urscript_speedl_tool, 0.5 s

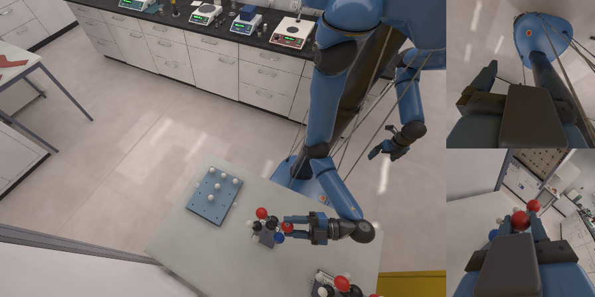R 174 750 149, -98 15 10, -2 -66 75, 40. L 737 939 510, 0 100 0, -99 0 12, 94. Base. Camera 1002, -5 84 53, 100 6 0

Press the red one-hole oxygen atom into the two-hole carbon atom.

speedl(in_tool([0.000, 0.000, -0.001, 0.00, 0.00, 0.00]), a=5) # right
rq_move(112) # right
speedl(in_tool([0.000, 0.000, 0.000, 0.00, 0.00, 0.00]), a=5) # left
rq_move(0) # left
set_base([0.000, 0.001, 0.002])
